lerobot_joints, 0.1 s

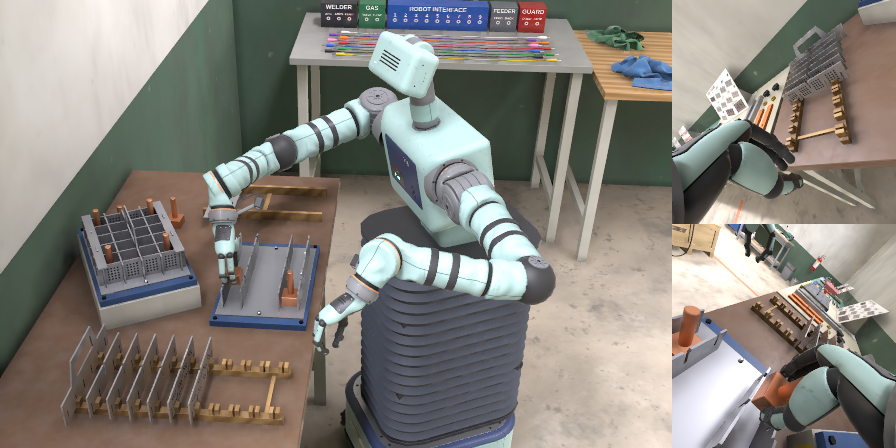R joints 93 11 -47 52 101 -80 11, 591 144 87, -10 6 -99, 41 91 1, 32, tips 13 15 105, 18 60 106, 3 60 105. L joints 0 86 23 115 88 -81 64, 479 471 114, 9 1 -100, -96 -25 -9, 14, tips 12 -26 105, 17 -52 106, 4 -53 106. Torso joints 180. Base. Camera 864 1588 1105, -29 -80 -52, -94 33 0
{"right_j1.pos": 92.7, "right_j2.pos": 10.8, "right_j3.pos": -47.3, "right_j4.pos": 52.0, "right_j5.pos": 100.5, "right_j6.pos": -79.6, "right_j7.pos": 11.3, "right_grip.pos": 40, "right_thumb_x.pos": 12.5, "right_thumb_y.pos": 15.2, "right_thumb_z.pos": 104.5, "right_index_x.pos": 17.9, "right_index_y.pos": 59.8, "right_index_z.pos": 105.6, "right_middle_x.pos": 2.9, "right_middle_y.pos": 60.4, "right_middle_z.pos": 105.4, "left_j1.pos": -0.3, "left_j2.pos": 86.4, "left_j3.pos": 23.4, "left_j4.pos": 115.0, "left_j5.pos": 88.3, "left_j6.pos": -80.9, "left_j7.pos": 64.2, "left_grip.pos": 18, "left_thumb_x.pos": 12.3, "left_thumb_y.pos": -25.9, "left_thumb_z.pos": 104.8, "left_index_x.pos": 17.3, "left_index_y.pos": -52.4, "left_index_z.pos": 105.5, "left_middle_x.pos": 3.6, "left_middle_y.pos": -52.9, "left_middle_z.pos": 105.5, "t1.pos": 180.0, "forward.pos": 0.0, "left.pos": 0.0, "turn_left.pos": 0.0}

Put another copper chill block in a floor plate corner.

{"right_j1.pos": 92.7, "right_j2.pos": 10.7, "right_j3.pos": -47.3, "right_j4.pos": 51.8, "right_j5.pos": 100.4, "right_j6.pos": -79.4, "right_j7.pos": 10.9, "right_grip.pos": 22, "right_thumb_x.pos": 14.4, "right_thumb_y.pos": 35.9, "right_thumb_z.pos": 99.6, "right_index_x.pos": 17.4, "right_index_y.pos": 46.2, "right_index_z.pos": 102.3, "right_middle_x.pos": 3.2, "right_middle_y.pos": 53.0, "right_middle_z.pos": 103.1, "left_j1.pos": -0.3, "left_j2.pos": 86.4, "left_j3.pos": 23.4, "left_j4.pos": 115.1, "left_j5.pos": 88.3, "left_j6.pos": -80.9, "left_j7.pos": 64.2, "left_grip.pos": 17, "left_thumb_x.pos": 12.4, "left_thumb_y.pos": -25.9, "left_thumb_z.pos": 104.9, "left_index_x.pos": 17.3, "left_index_y.pos": -52.3, "left_index_z.pos": 105.5, "left_middle_x.pos": 3.7, "left_middle_y.pos": -52.9, "left_middle_z.pos": 105.6, "t1.pos": 180.1, "forward.pos": 0.0, "left.pos": -0.1, "turn_left.pos": 0.0}
